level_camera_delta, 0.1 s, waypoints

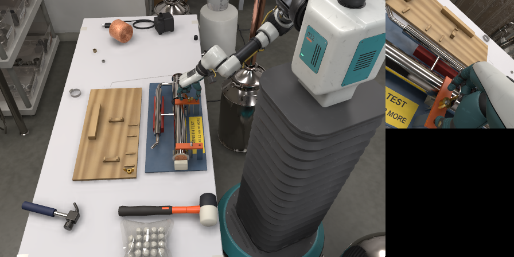R -16 1023 1059, 1 100 0, -100 1 -4, 31, tips 15 15 124, 16 78 125, 6 43 73, -10 41 63, -22 39 58. Base. Camera 1870, 0 76 66, 100 0 0

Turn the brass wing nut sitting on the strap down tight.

R509494498501500500501t500500500i500500500m500500501r500499502l501500501 B500500499
